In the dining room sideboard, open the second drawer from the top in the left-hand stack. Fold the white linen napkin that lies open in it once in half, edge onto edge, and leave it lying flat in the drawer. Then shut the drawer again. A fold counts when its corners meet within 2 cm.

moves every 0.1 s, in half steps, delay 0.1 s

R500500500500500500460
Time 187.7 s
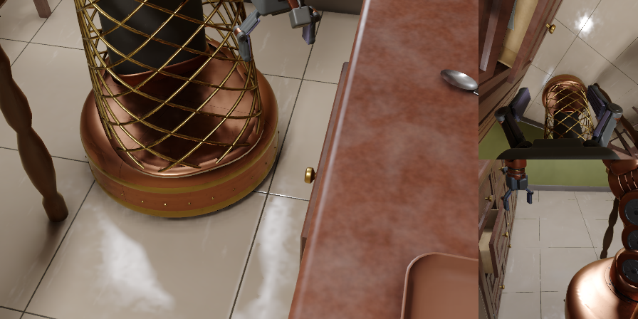C548 R508664457500600500406500465096e488561497

R499506499499496499500
R499510496497490497500
R500518492496484493500
R501526484493476490500
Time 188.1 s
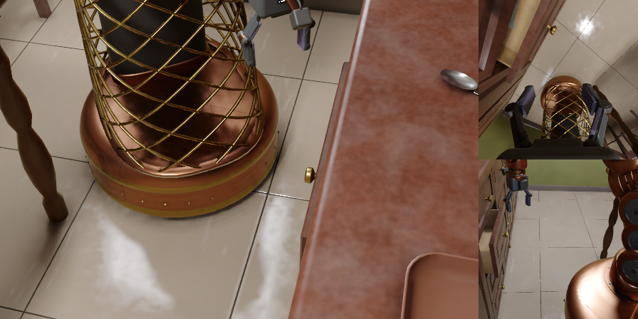C548 R508665457502600499408501461077e487561497

R500534480491470489500
R500536477489466486500
R500538475487466485500
R500538477486468486500
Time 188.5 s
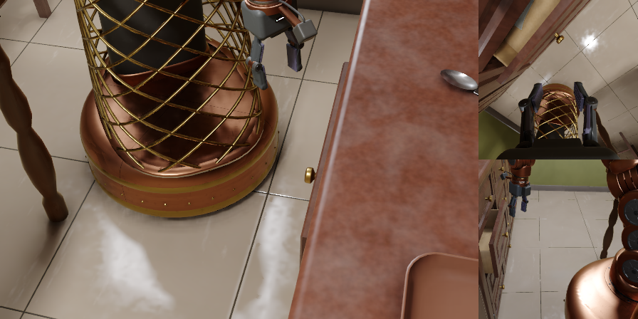C548 R508673453511599494419506441056e481566493

R501542479486468483500
R501542479484468482500
R498544479484468482500
R500542477483470480500
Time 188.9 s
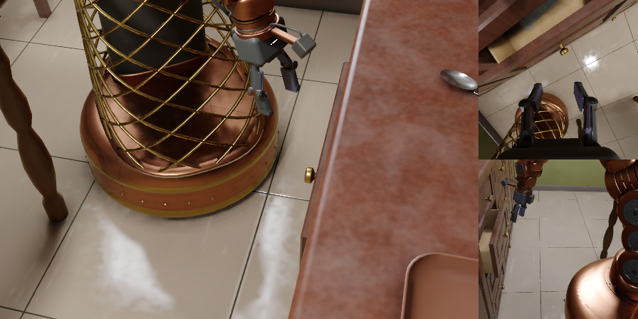C548 R508682448525596488436507423056e472574487

R500544477484472479500
R501546476483472478500
R501548479484476476500
R501546482484480476500
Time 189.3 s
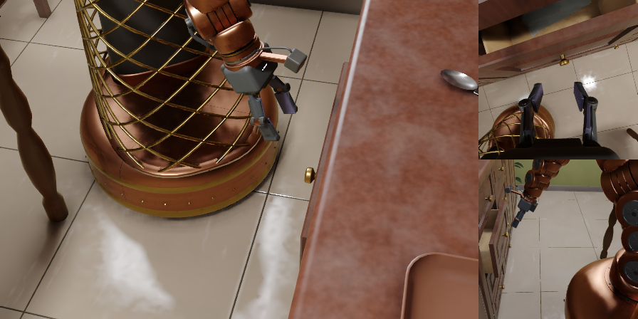C548 R508692444542590485455506411056e457587482

R500542483486482478500e451578502
R500540486486484478500e465570499
R500540486487488479500e476562496
R500542492490490479500e483560492
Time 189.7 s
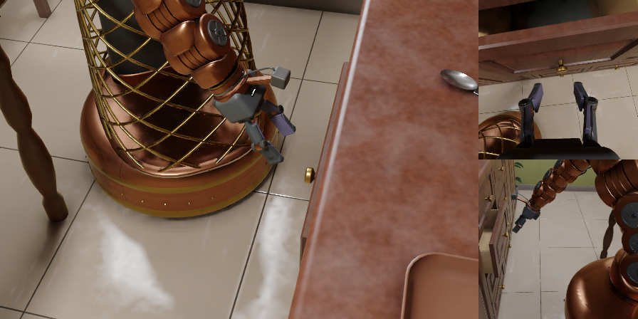C548 R508701440558580483467504406056e446604482

R501540490488490477500e487556487
R498536487488492477500e490554485
R500530489490496482500e494546489
R500518492491498486500e496534493
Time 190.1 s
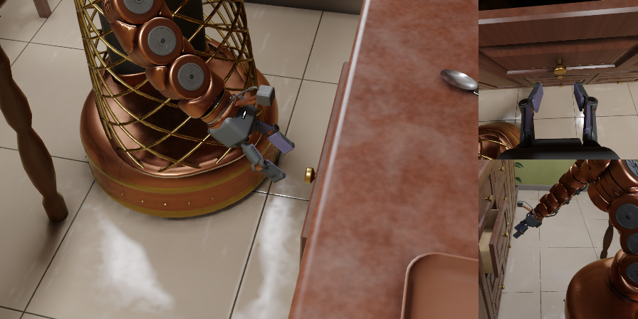C548 R509709438571568482473502404056e444616479

R500510494e499518499
R501502499499500496500e499508499
hold
hold
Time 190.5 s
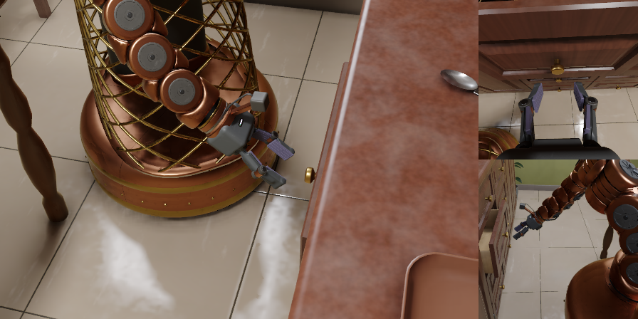C548 R509711437574564480474500404056e443621478

hold
R514502497
R531506491e534500486
R547510490e549502478
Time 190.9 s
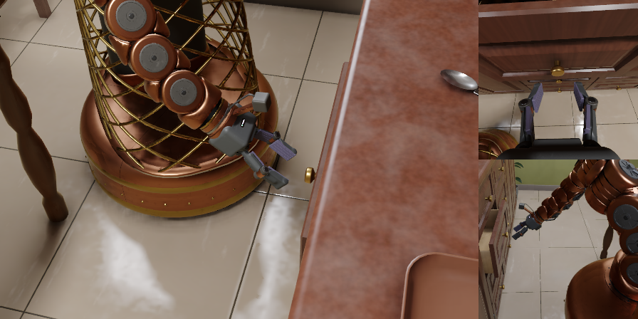C548 R511711437574564480474500404056e444621478

R549514490e554506482
R542510491e545506488
R531506494499500501500e534502491
R516502496
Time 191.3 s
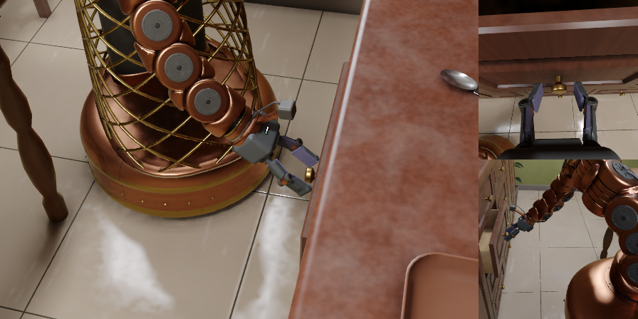C548 R520714434574564480474500403056e455622474

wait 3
R500500500500500500460
R500500500500500500460
R500500500500500500460
hold
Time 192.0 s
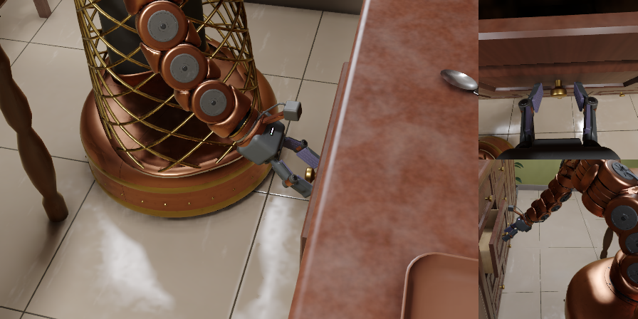C548 R521714434574565480474500403056e457622473

hold
R500500500500500500460
R500500500500500500460
R500500500500500500461
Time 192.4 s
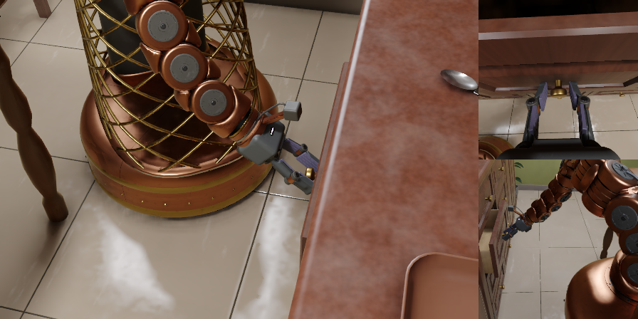C548 R521714434574565480474500403035e457622473

hold
hold
hold
hold
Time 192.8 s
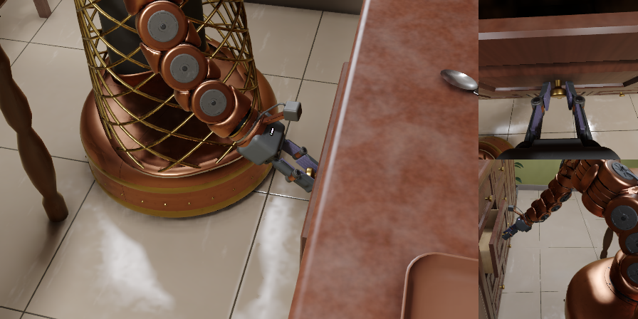C548 R521714434574565480474500404027e457622473

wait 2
R493498504
R479498507
R458500515
R438500518
R422500522
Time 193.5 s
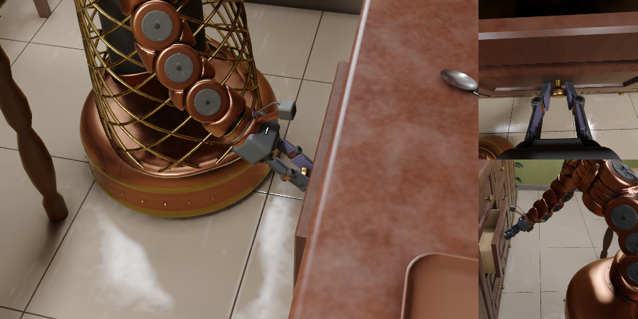C548 R518714435574564480474499404027e453622474

R411500525
R403498528
R400498528
R401498529
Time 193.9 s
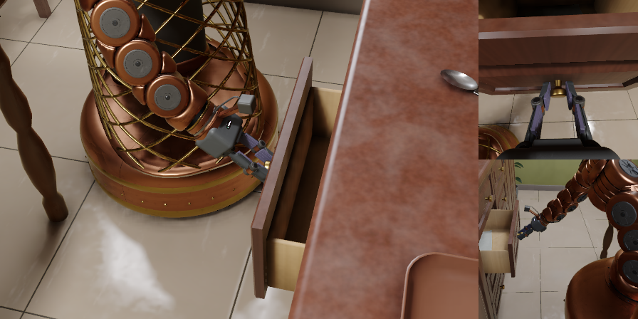C548 R501714439574564479474499403027e436622477

R401498529
R401498529
R401498529
R408498528
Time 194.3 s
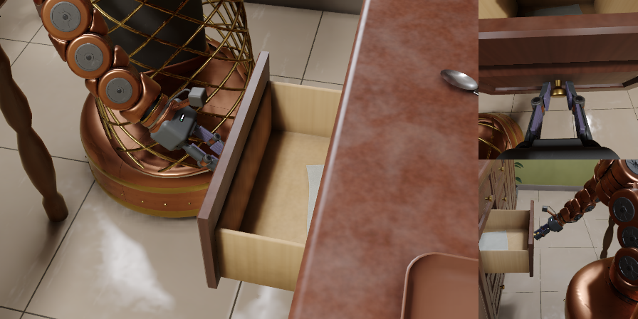C548 R481714445574564480474499403027e417621482

R420498525
R438498520
R453498516
R470498513
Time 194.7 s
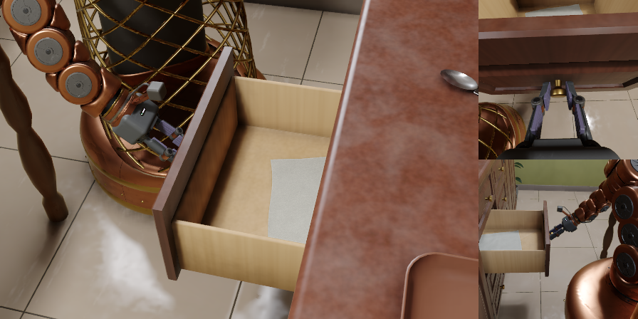C548 R466714449574564480474499403027e404621487

R483498509
hold
hold
R500500500500500500500
hold
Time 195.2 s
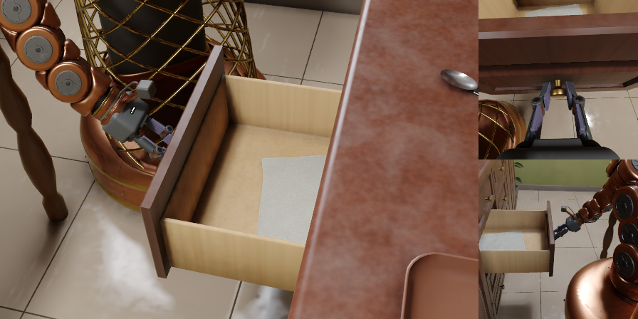C548 R462714450574564480474499403027e402621488

hold
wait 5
R500500500500500500515
hold
hold
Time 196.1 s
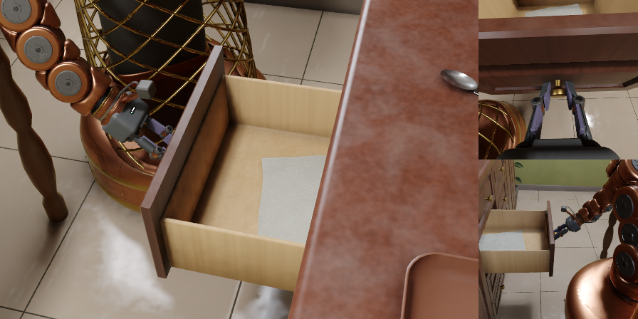C548 R462714450574564480474499403028e402621488

hold
hold
hold
R499496501
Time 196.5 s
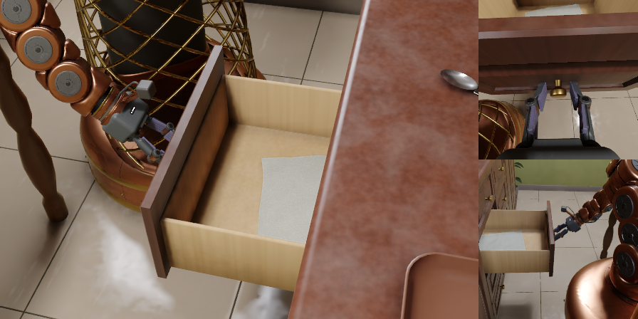C548 R462714450574564480474499403042e402621488

R487482507
R476464510501500501500
R473440507504500507500
R479424504506500517500
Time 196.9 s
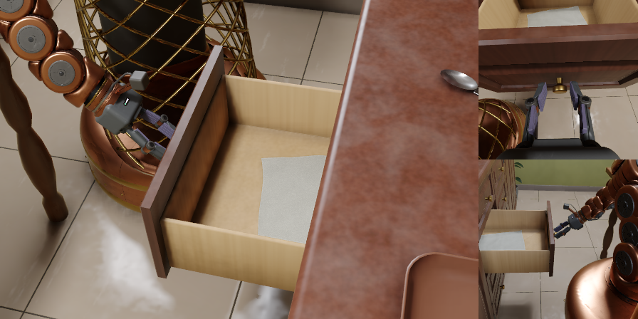C548 R459709451573565480474500403042e399617490

R489418503507500527500
R503420500509500531500
R514428494512500534500
R527436493510500535500
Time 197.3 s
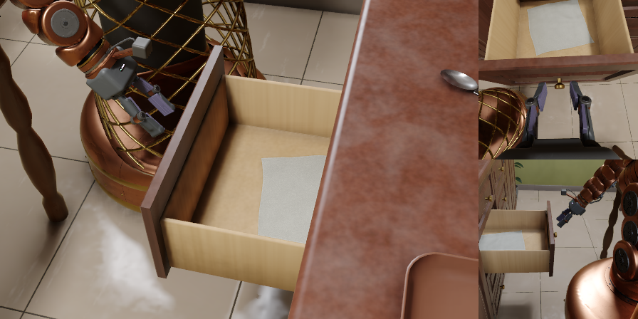C548 R458692451559579484473500404042e405594490

R544444490510500535500
R559454485510500535500
R576464479510500535500e670448490
R589472475509500534500e661470493
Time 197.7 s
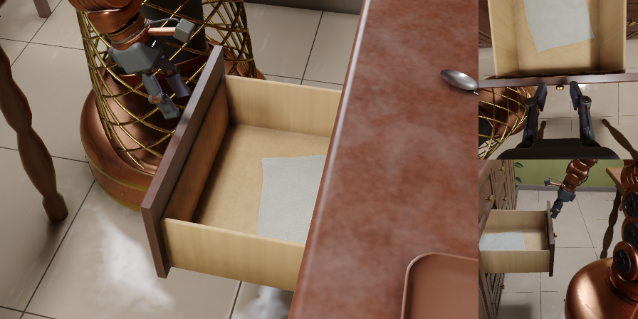C548 R468681449536593490473500404042e435573487

R597478472507500532500e660490494
R597482472509500531500
R592484475509500528500
R582488479506500525500
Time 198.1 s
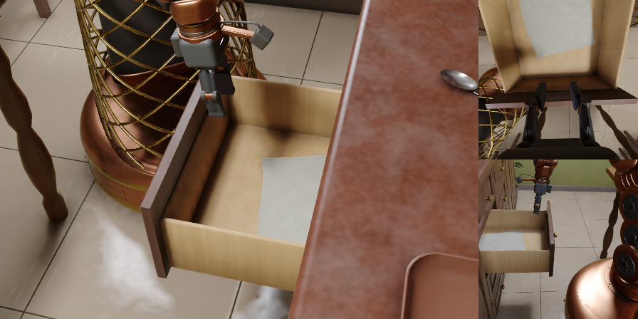C548 R488676443512599497474501404042e469570486

R561494487504500518500
R538496490503500511500
R517496494
hold
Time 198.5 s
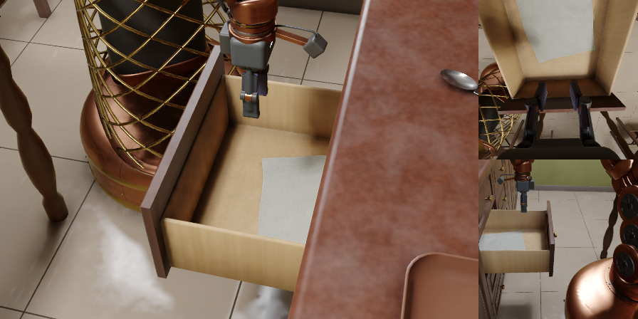C548 R499674440499600500474500403042e487574486

hold
hold
hold
hold
R501506501500496500506
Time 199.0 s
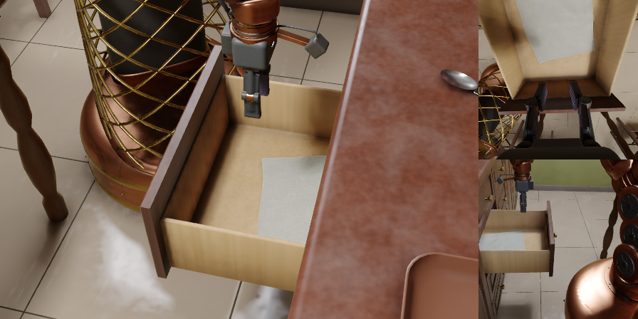C548 R499674440500600500474500404042e487574485

R503516506500488500500
R504526510500480500500
R507532513500474500500
R509538514500470500500
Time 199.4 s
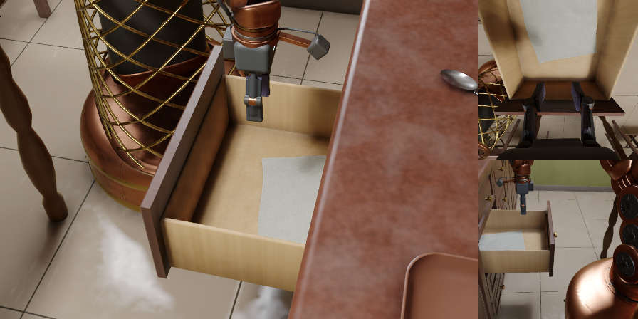C548 R500677441500600500481500402048e488576485

R509542517500466500500
R510544518500464500500
R513542515499464499500
R511542517499464499500
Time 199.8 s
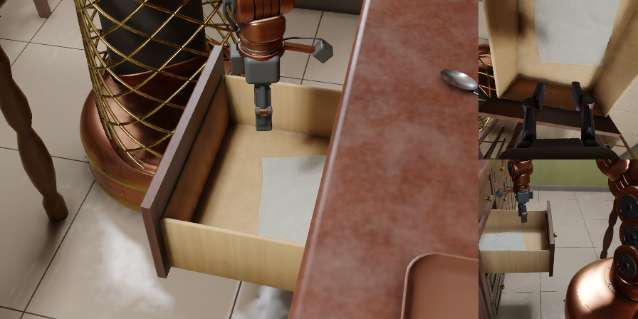C548 R502686445500600501505501400048e491580485

R509542517500464500500
R511542517500464500500
R511542517500466500500
R510544518500466500500
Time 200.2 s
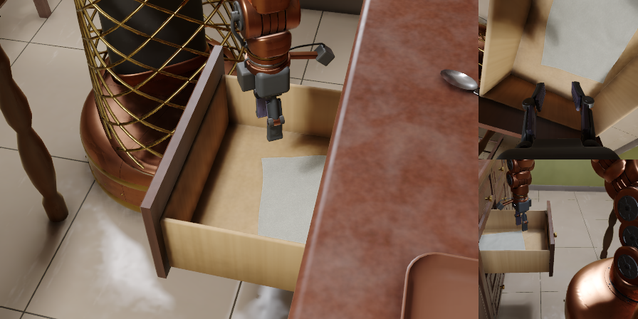C548 R504695448500600501531501405048e493585484

R509548517499464499500
R510558518499464499500
R507570521500466500500
R504574516499474501500
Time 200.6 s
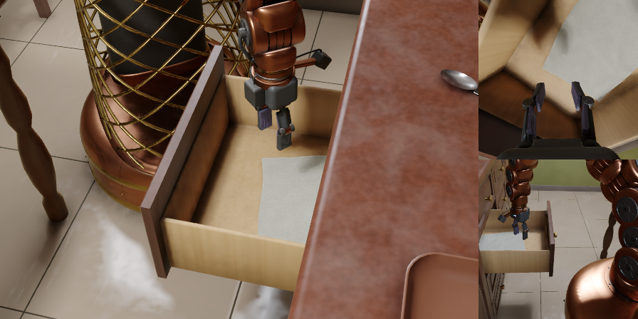C548 R507706452500600501555500416048e496592482

R499572513500484500500
R497558511
R497538506499498499500
R499516501
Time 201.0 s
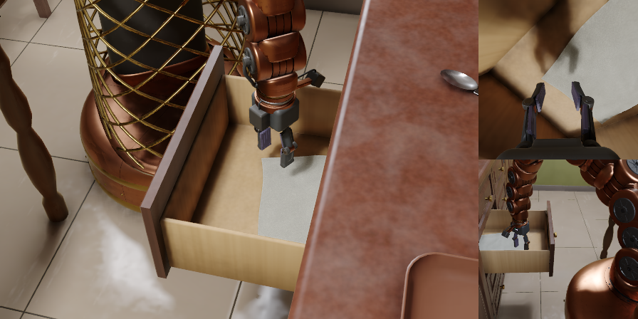C548 R507721455500600501565501424048e498604479

hold
R500500500
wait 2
R500502500
R500506500
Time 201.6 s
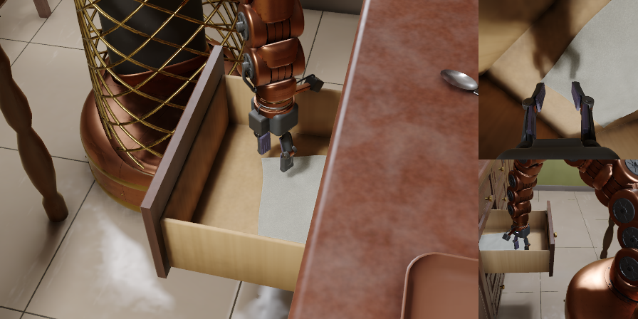C548 R507723455500600500565500424048e498605479

R499510501
R499512501
R499512501
R501512501499500501500
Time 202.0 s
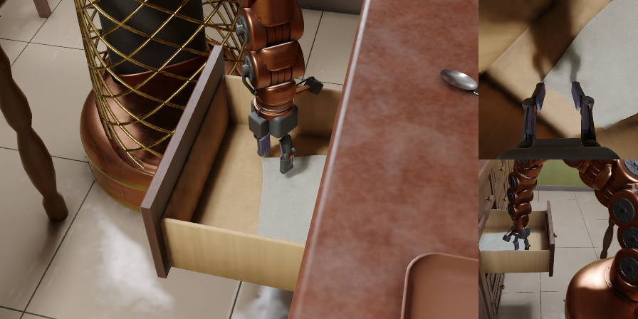C548 R507725455500600500565500424048e498607479

R501512501
R499512501
R499512501
R500510500
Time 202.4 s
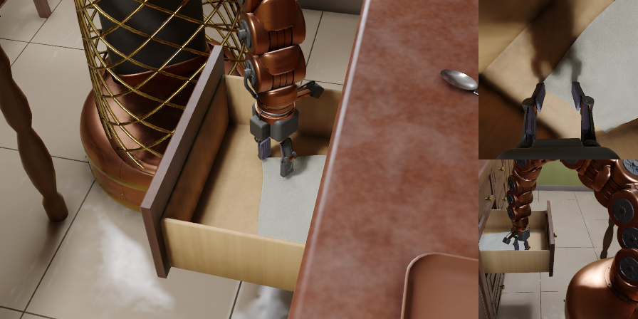C548 R507727455500600500565500424048e499609478

R500508500
R500508500
R500508500
R500506500
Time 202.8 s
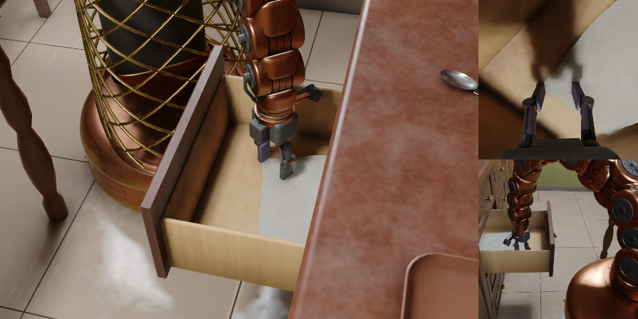C548 R507729455500600500565500424048e499611478

R500506500
R500500500
hold
hold
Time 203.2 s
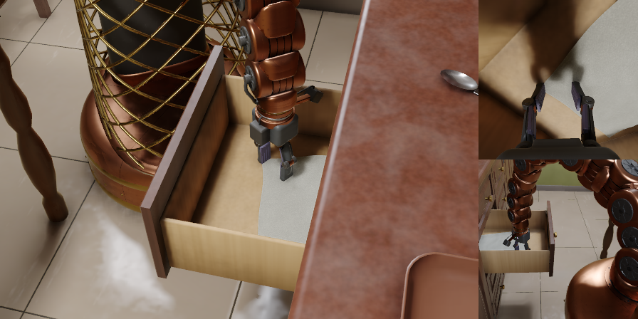C548 R507730455500600500565500424048e499611478

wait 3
R500504500
R500506500
hold
hold
R500506500500498500490
R500506500500498500490
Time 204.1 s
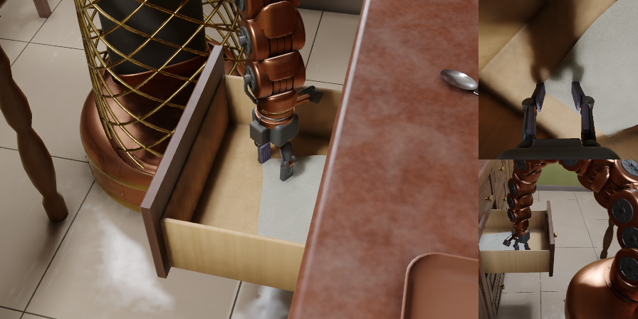C548 R507730455500600500566500424048e499611478

R500504500499500499490
R499506501499500499490
R500506500500500500500
hold
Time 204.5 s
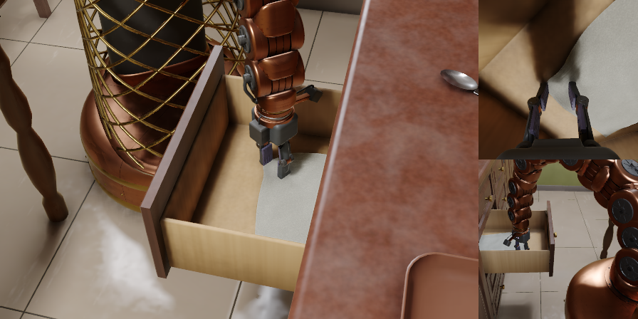C548 R507729456500600500566500425035e499611478

hold
hold
R500506500499500499490
hold
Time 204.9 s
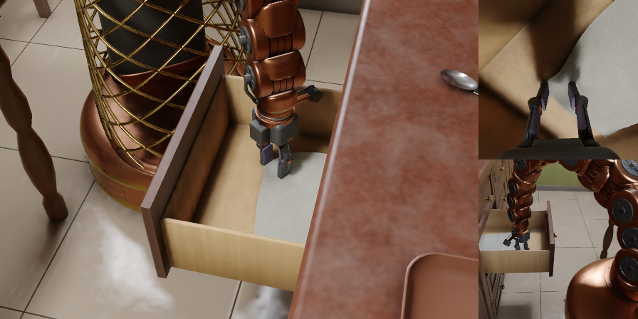C548 R507729455499600500566501425034e499611478

hold
R501506499
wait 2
R500506500500500500490
hold
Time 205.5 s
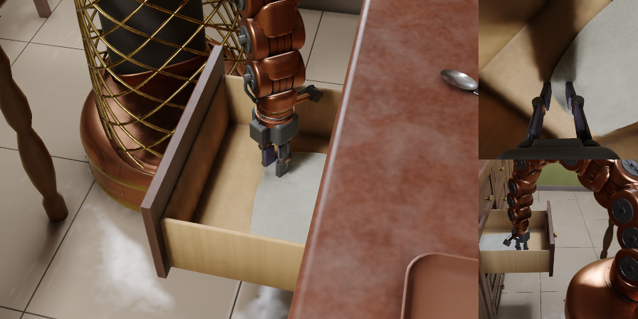C548 R507729455500600500566500425025e499611478

R500504500
hold
hold
hold
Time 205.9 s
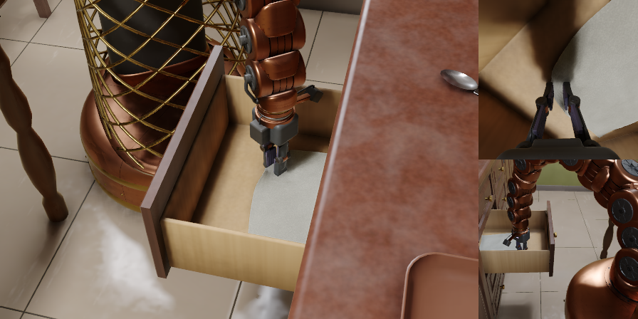C548 R507729455499600500566501425016e499611478

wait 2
R500504500499500499492
R500504500499500499492
R500504500500500500493
hold
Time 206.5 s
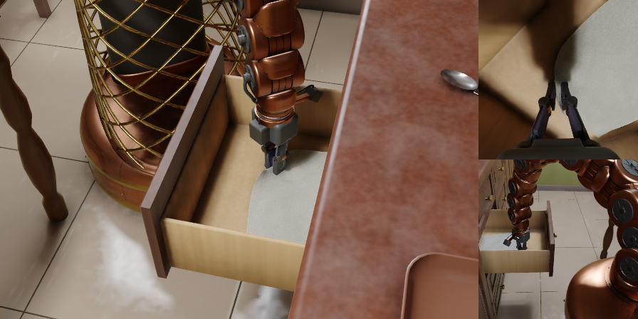C548 R507729455500600500566500425006e499611478

R500504500500500500495
hold
hold
hold
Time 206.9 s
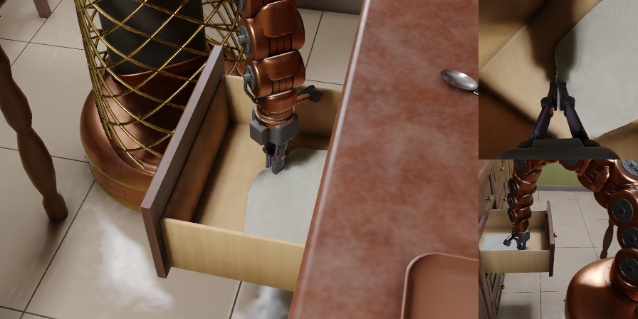C548 R507729455500600500566500425002e499611478

hold
hold
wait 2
R504484496
R511468491500504500500
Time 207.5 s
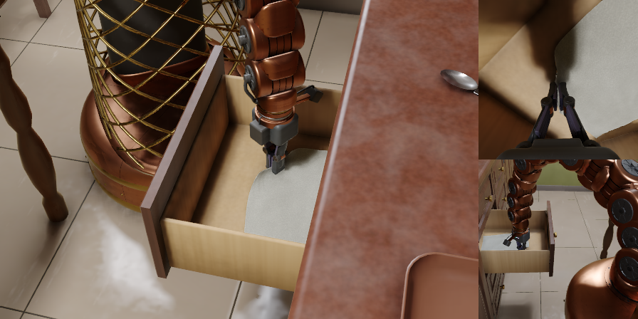C548 R507729455500600500566500425002e499611478

R521462484500518500500
R528470477503530500500
R531474474501536499500
R532476470500536497500
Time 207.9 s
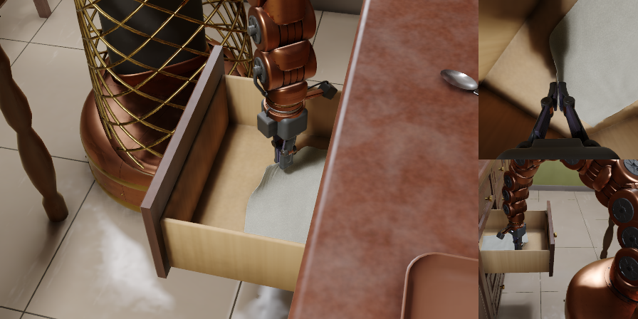C548 R512722451500600500554500416002e500607479

R525480471501538496500
R524482470501538496500
R522484466500538492500
R517486466501536490500
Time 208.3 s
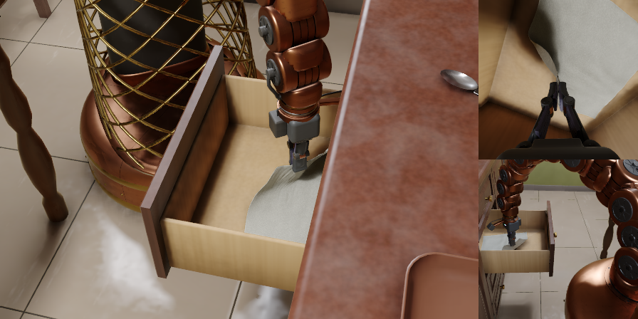C548 R517718445502600500529500404002e501606477

R512486465500536489500
R511486463500536489500
R508488463500536489500
R502490463500536489500
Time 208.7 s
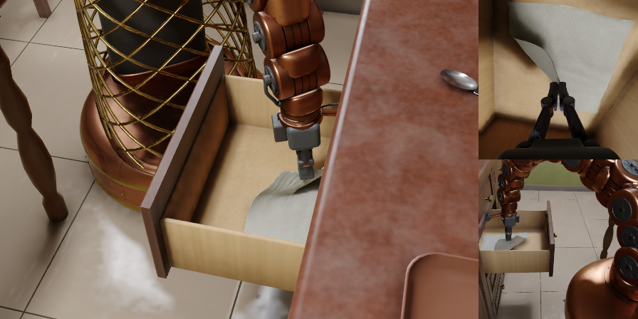C548 R520715438510600499503499400002e497606473

R497494463500538492500
R491496460501538496500
R487498462501538501500
R483498461503538506500
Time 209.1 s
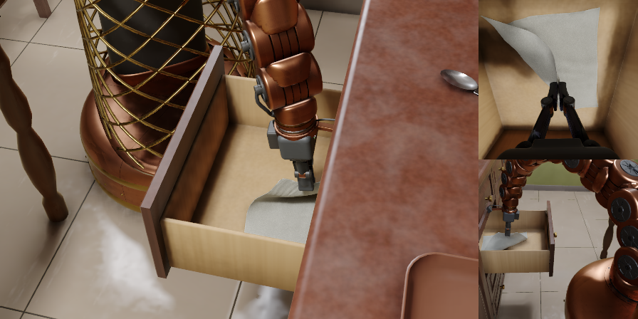C548 R519714430514599497476500403002e493607469

R478500465504536507500
R476502465506534508500
R474502463506534511500
R471506469506532514500
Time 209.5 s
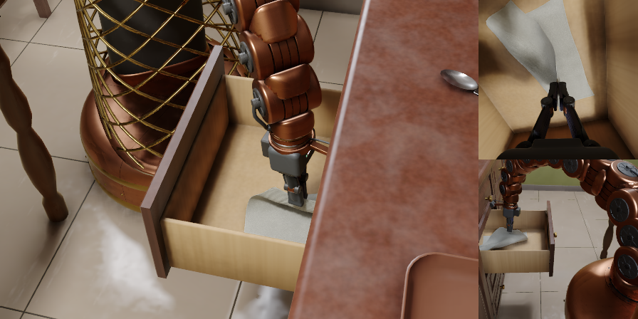C548 R514713422508600498451502413002e491610465

R477504475503526511500
R483502483501518507500
R491500489
R496502499501502501500
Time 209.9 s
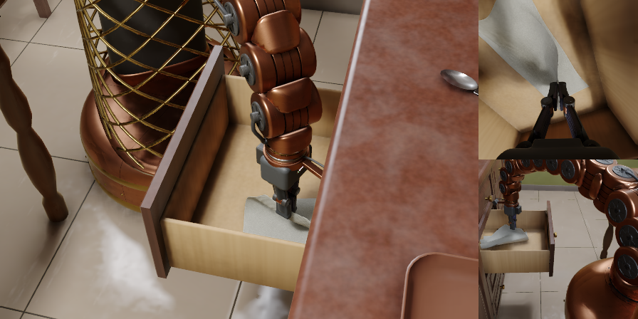C548 R510714417501600499437500422002e490615461

R500502503
hold
hold
hold
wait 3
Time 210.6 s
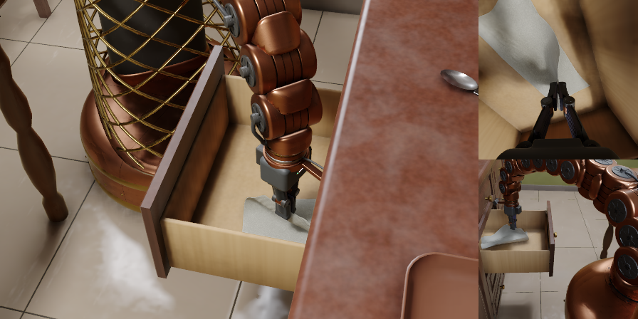C548 R510714417500600500437500422002e490616461

hold
R483506497
R467512496
R459526496
R465536496
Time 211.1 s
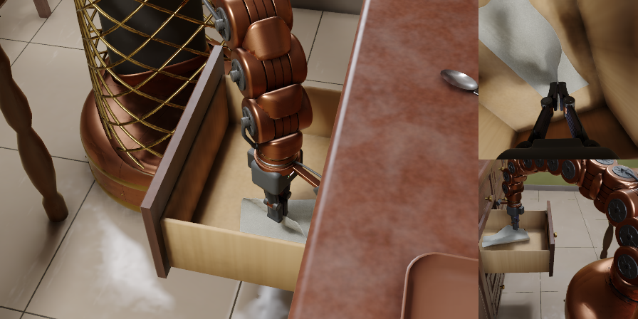C548 R506716417500600500437500422002e488616460

R476540496
R489534497
R497520497
hold
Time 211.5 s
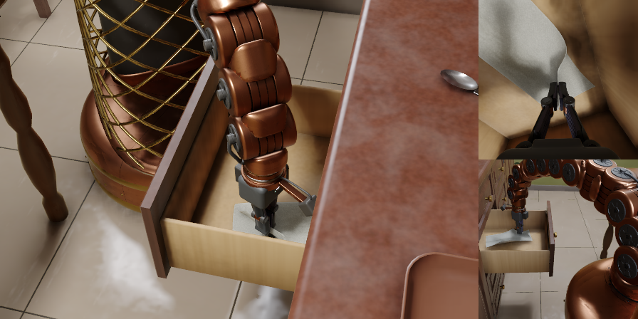C548 R501724416500600500437500422002e485622459

hold
hold
hold
R499500499500500500540
R497500497
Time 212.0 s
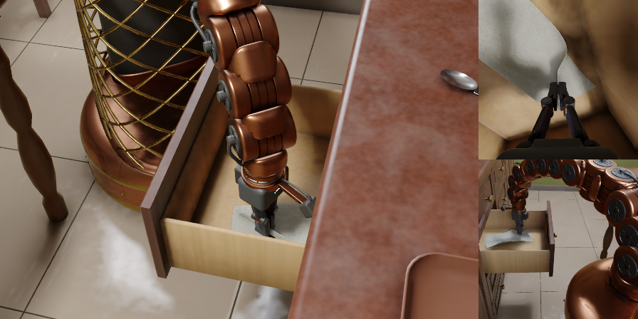C548 R501724416500600500437500422002e485622459

R493498493
R490496490
R489496489
R489498489
